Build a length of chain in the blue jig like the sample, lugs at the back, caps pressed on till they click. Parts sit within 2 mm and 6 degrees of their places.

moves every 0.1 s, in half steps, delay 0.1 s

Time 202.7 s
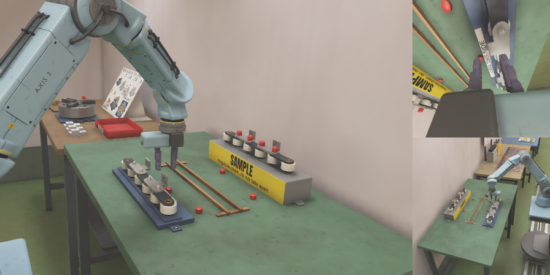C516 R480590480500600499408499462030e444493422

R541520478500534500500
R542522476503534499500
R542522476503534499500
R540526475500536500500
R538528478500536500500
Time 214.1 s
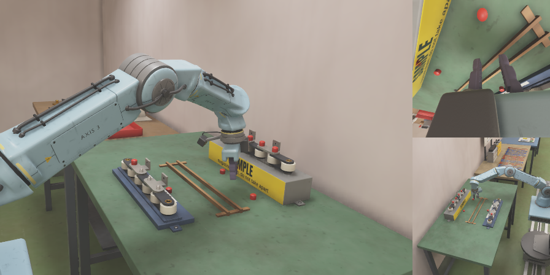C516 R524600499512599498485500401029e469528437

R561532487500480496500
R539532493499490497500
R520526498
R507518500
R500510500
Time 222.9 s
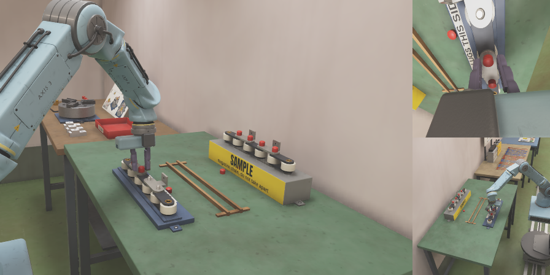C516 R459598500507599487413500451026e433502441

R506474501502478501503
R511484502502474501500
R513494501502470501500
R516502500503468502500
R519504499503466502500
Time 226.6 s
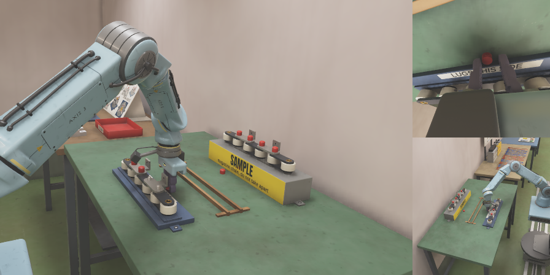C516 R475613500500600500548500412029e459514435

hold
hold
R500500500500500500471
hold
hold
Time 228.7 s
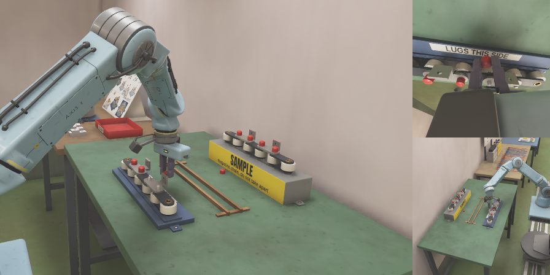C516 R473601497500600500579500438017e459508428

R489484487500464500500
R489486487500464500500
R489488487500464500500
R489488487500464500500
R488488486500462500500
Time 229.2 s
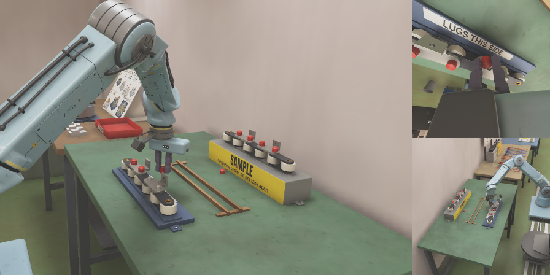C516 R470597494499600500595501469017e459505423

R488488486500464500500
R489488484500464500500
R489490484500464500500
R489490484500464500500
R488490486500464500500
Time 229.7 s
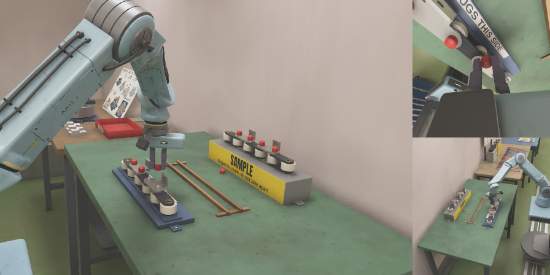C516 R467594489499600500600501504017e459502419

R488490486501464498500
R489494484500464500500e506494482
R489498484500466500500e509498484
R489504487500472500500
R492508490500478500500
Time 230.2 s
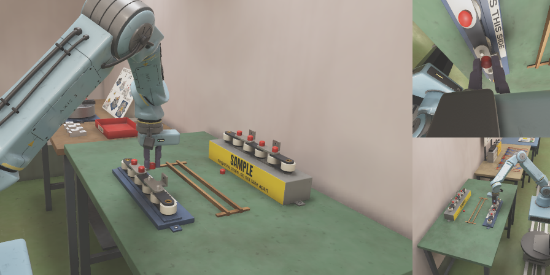C516 R463592485499600500593501537017e460500414

R494514494500486500500
R498516496500492500500
R498510499
hold
hold
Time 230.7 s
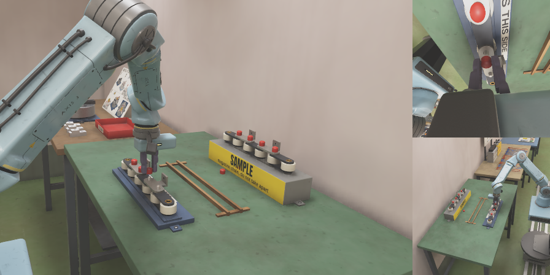C516 R462595484500600500587500548017e461501414

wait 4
R502502501
R502506501
R502510501
R502510501
R500510500
R500510500
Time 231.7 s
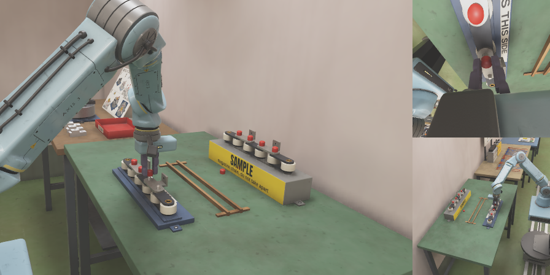C516 R462597484500600500587500548017e462502415

R500510500
R500510500
R500510500
R500510500
R500510500
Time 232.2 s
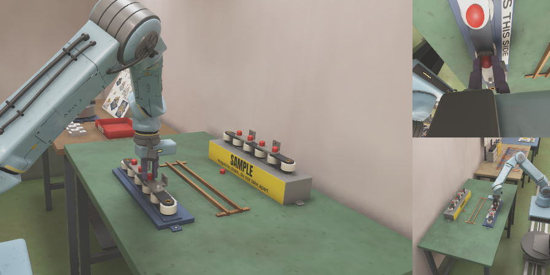C516 R462600484500600500588500548017e463503416

R500514500
R502514501
hold
R502512501
R502508501
R502504501
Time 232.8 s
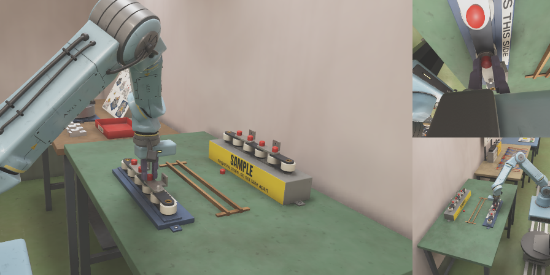C516 R462600484500600500588500548017e463503416

hold
hold
R500500500
hold
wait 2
R500500500500500500515
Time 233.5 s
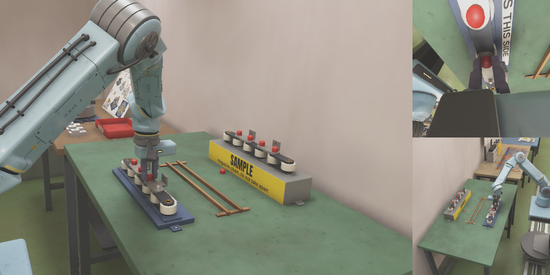C516 R462600484499600500588501548017e463503416

R500500500500500500509
hold
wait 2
R498502499
R497500498
R497490498
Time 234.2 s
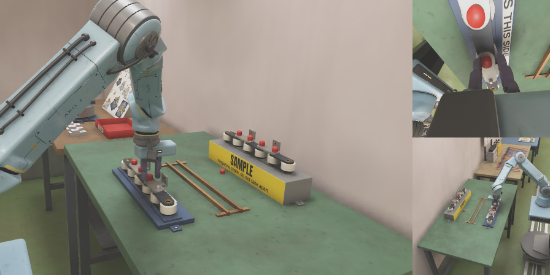C516 R462600484499600500588501548026e463503416

R498478499
R500466500
R500464500
R500472500
R500484500
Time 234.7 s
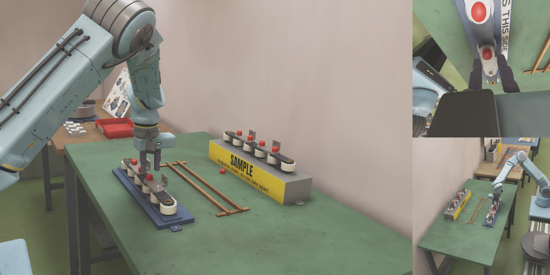C516 R461593484500600500588500548026e460499414

hold
hold
hold
B500502500
B500512500
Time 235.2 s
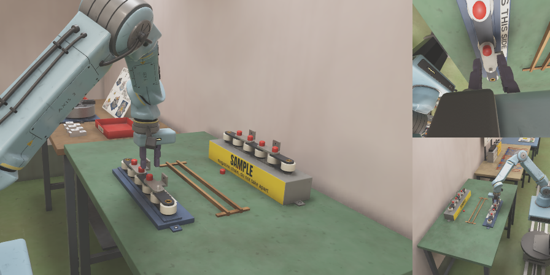C516 R461591484499600500588501548026e460499413

R500500500 B501527500
B501540499
B501550499
B502554500
B501553500
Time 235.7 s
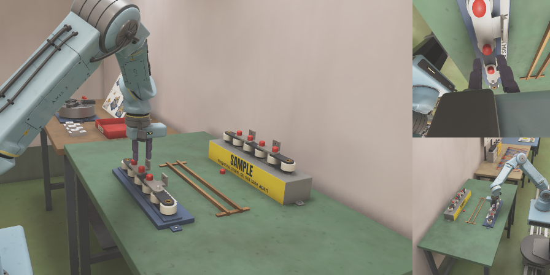C516 R453591500499600500588501548026e452499427

B500545499
B501534499
B501521500
hold
hold
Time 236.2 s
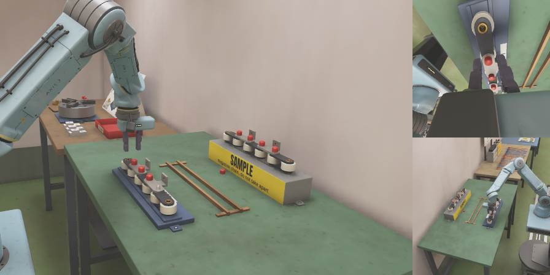C516 R443592517499600500588501548026e441499446

hold
hold
hold
hold
R502490501
R506480501500502500500
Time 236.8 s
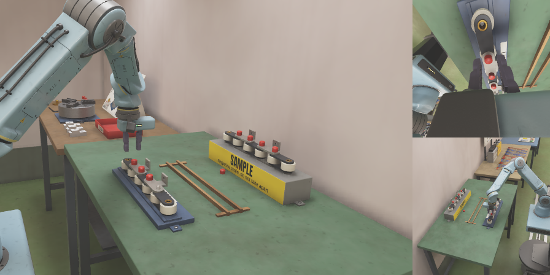C516 R443591516499600500588501548026e441499446

R523480509502508501500
R542486515503516502503
R555496521505524503500
R559504523505530503500
R560508524506534501500
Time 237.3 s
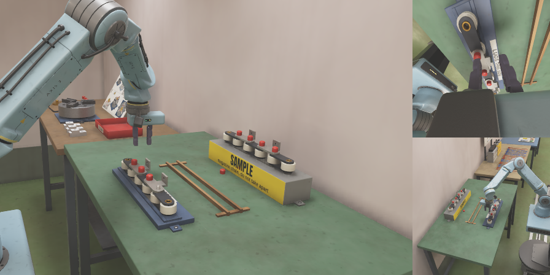C516 R451588519498600502592501538029e443500445

R561512522508534502500
R561514522509534501500
R563516523507536500500
R560514524507534500500
R560514524507534500500e523532511
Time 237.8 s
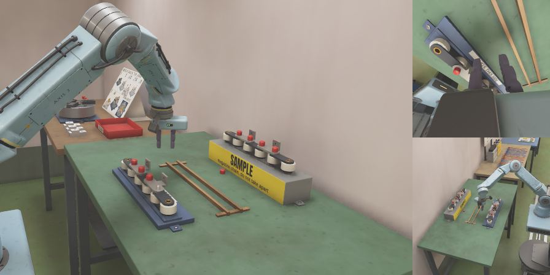C516 R468591526499600509600500506029e449506449

R563516523507536500500
R563516523507534500500
R561516522508534498500
R561516522508534498500
R563516523508534498500
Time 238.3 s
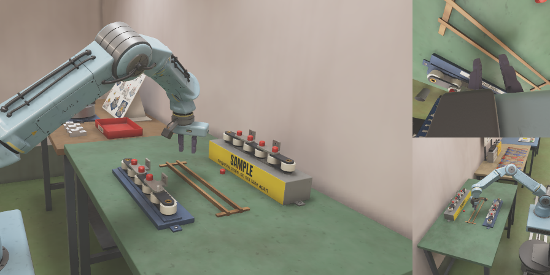C516 R485595532504599515596501474029e454515453

R563516523506534497500
R561516522507536495500
R560518521507534495500
R558522520505532496500
R556524519505532496500
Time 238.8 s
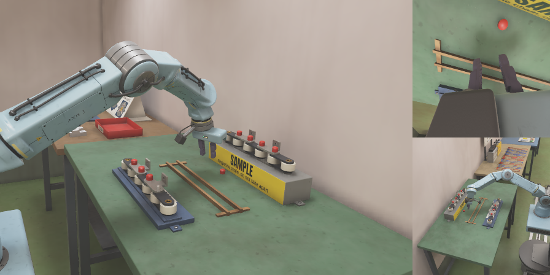C516 R502600538513597520583500444029e457525460

R548526517505526496500
R541528513504518498500
R524526510501510498500
R510520503
R502512501
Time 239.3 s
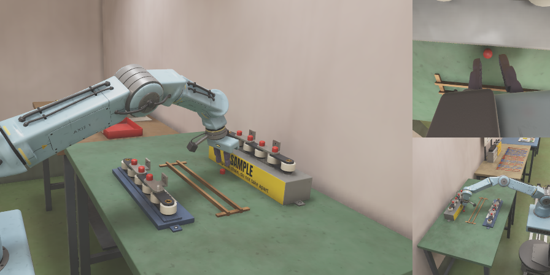C516 R514607542519596519569500428029e458538467

hold
hold
hold
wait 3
R500504500
R501512498501500498500
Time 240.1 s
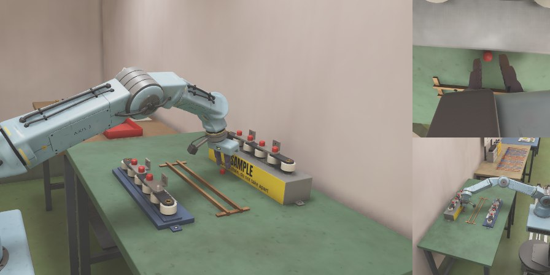C516 R514609542520596519569500428029e458539468

R501520498
R500524500
R500520500
R500514500
hold
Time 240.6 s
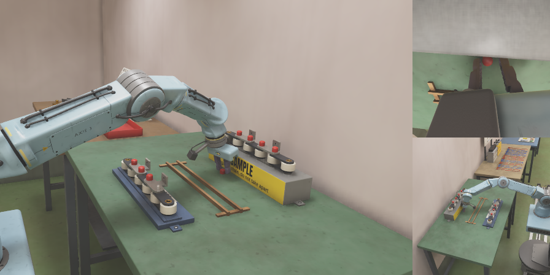C516 R514613542520596519569500428029e459540468

hold
R500498500500500500471
hold
R500500500
hold
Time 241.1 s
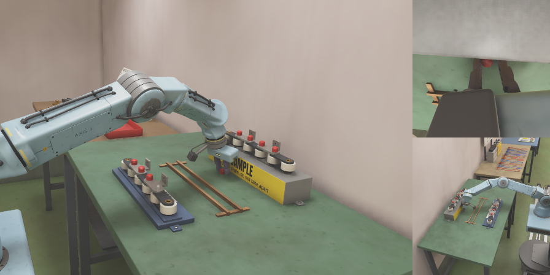C516 R514614542520596519569500428021e459540468

hold
hold
hold
hold
R498488499
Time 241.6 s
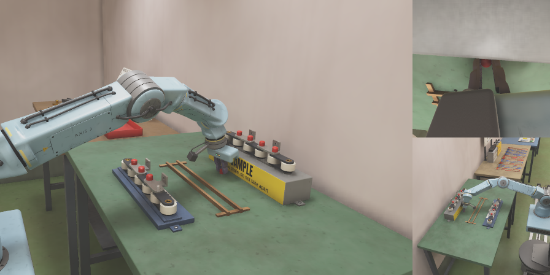C516 R514614542520596519569500428017e459540468

R496476495500498500500
R487464479500492500500
R477460461500484500500e509440449
R469460447500474500500e510432432
R463470441500466500500
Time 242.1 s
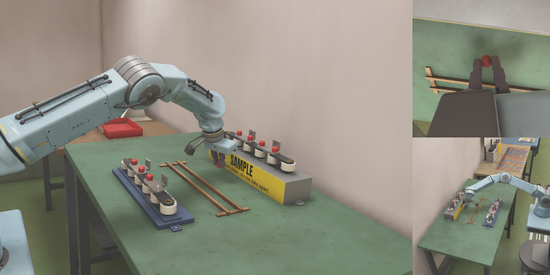C516 R511606536519596521575500434017e459532462

R459476439500464500500
R458478436500464500500
R459480435499464502500
R459482435499462502500
R459482435500462500500
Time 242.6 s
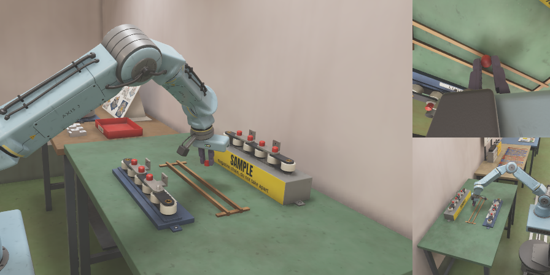C516 R500599519510596526593500463017e460515442

R459482435500464500500
R459482435500464500500
R459482435499464502500
R459482435499464502500
R461484436500464500500
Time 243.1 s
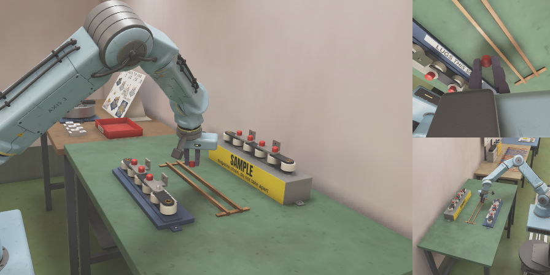C516 R488594501501596528600500497017e458506423

R459484435500464500500e492484430
R459484435499464502500e491488432
R460484433499464502500e486488434
R460486433500464500500e484488435
R461492436500468500500e484490440
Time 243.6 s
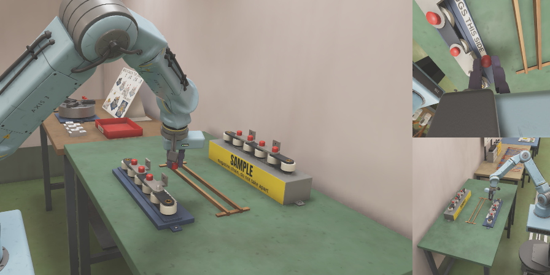C516 R477590483491596527595500532017e455501405

R464500442499472502500
R472512453499480502500
R481524468500490500500
R490528485
R498522496
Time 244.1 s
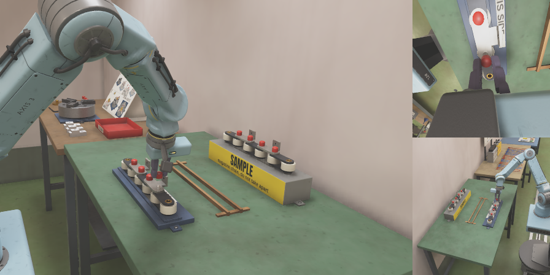C516 R469592470486596525587500549017e452500393

R500512500
hold
hold
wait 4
R502502501
R502506501499500502500
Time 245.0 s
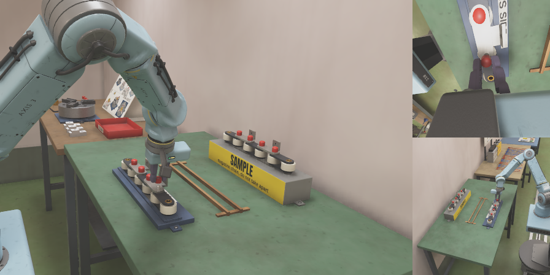C516 R469595470487596525587500549017e453500393

R502508501
R502510501499500502500
R500510500
R500508500
R500508500
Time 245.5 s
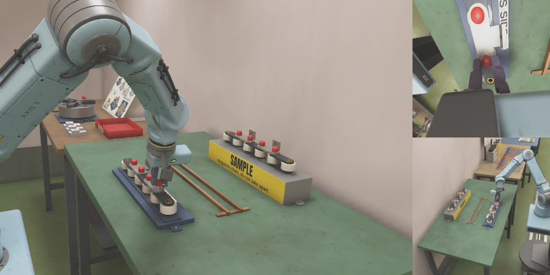C516 R470597470485596524587501549017e454502394

R500510500
R500510500
R500510500
R500510500
R500514500
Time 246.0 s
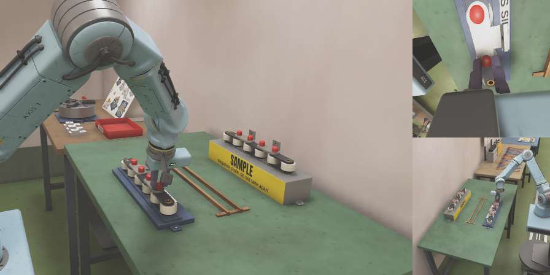C516 R469599470485596524587501549017e455503394

R502514501
hold
R502510501
R502506501
R502504501
hold
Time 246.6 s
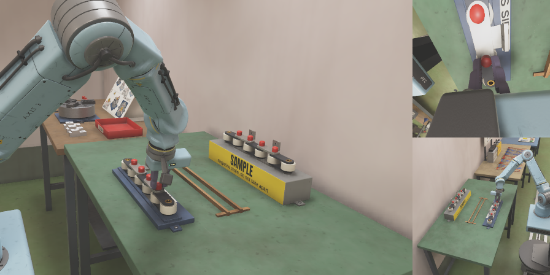C516 R469599470485596524587501549017e455503394

hold
R500500500
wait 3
R500500500500500500515
R500500500500500500509
hold
